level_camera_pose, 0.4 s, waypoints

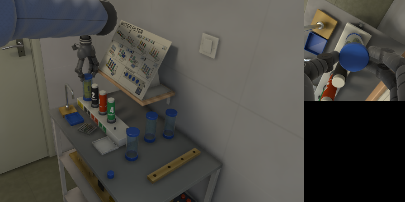R -300 617 1275, 0 100 0, 46 0 89, 50, tips 0 -39 177, 15 34 178, -15 33 178. Base. Camera 814, 4 51 86, 100 -8 0
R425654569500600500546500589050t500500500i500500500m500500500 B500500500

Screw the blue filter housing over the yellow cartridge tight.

R424652569500600501518499598061t500495500i500507500m500507500
